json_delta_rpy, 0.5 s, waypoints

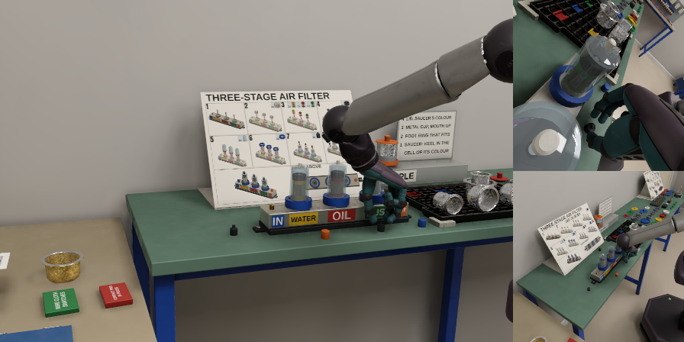R 445 208 32, 0 0 -100, -8 -100 1, 21, tips 15 30 124, 24 66 125, 6 66 125, -10 40 66, -21 39 60. Base. Camera -502 948 409, 88 -41 -23, -42 -91 2

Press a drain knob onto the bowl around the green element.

{"arm": {"position": {"x": -0.5, "y": 0.4, "z": -15.0}, "rotation": {"roll": -0.1, "pitch": 0.0, "yaw": -1.6}, "grip": 0.12, "thumb": {"thumb_x": 0.1, "thumb_y": 5.4, "thumb_z": 0.4}, "index": {"index_x": -0.2, "index_y": -5.5, "index_z": 0.2}, "middle": {"middle_x": 0.0, "middle_y": -6.7, "middle_z": -0.5}, "ring": {"ring_x": 0.3, "ring_y": 0.0, "ring_z": 0.9}, "little": {"little_x": 0.0, "little_y": 0.0, "little_z": -1.0}}, "base": {"forward": 0.1, "left": 0.1, "turn_left": 0.0}}
